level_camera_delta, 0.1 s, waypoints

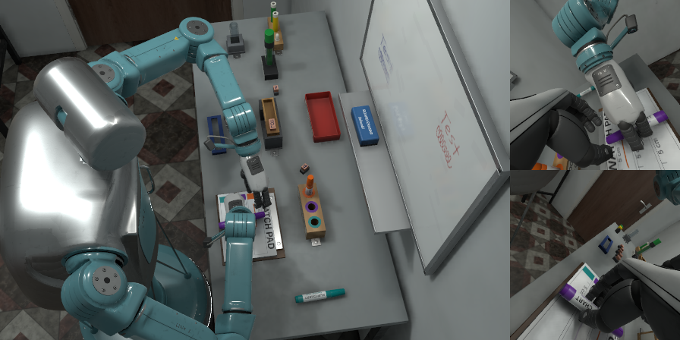R -85 1285 602, 7 100 5, -17 -4 98, 14, tips 17 30 125, 21 57 126, 4 60 126. L -38 1218 635, -4 100 -6, -48 3 88, 34, tips 15 -23 125, 21 -71 125, 4 -71 125. Base. Camera 1326, -3 86 51, 100 3 0

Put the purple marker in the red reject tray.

R499505498499500506487t502519494i499487495m500495498 L500518494501510496501t500500500i500500500m500500500 B500500500
